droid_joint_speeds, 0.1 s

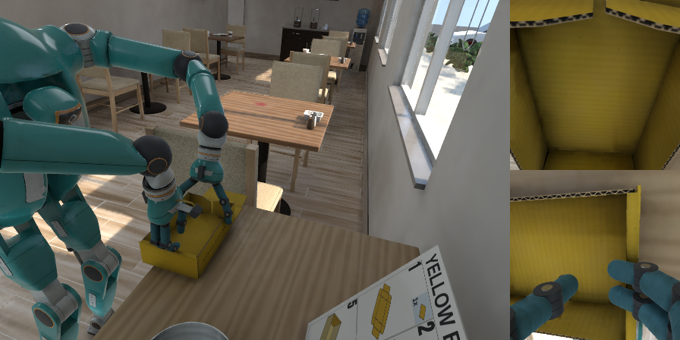R joints 91 44 -90 82 -78 60 -38, 515 -80 82, -1 23 -97, -1 -97 -23, 23, tips 0 -22 145, 12 18 146, -12 18 146. L joints 84 41 -84 79 -80 58 50, 514 49 57, -1 -34 -94, 100 0 -1, 126, tips 0 79 143, 12 -82 141, -12 -81 142. Torso joints 480. Base. Camera 818 -531 553, -24 84 -48, 95 30 6

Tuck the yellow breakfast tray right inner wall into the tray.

[0.00, -0.01, 0.00, -0.01, 0.00, 0.00, 0.00, 0.74, 0.000, 0.000, 0.000, 0.000, 0.012, 0.001, 0.000, 0.012, 0.002, 0.00, 0.00, 0.00, -0.01, 0.00, 0.00, 0.00, 0.00, 0.000, 0.000, 0.000, 0.000, -0.006, -0.010, 0.000, -0.014, -0.001, -0.001, 0.000, 0.000, 0.00]
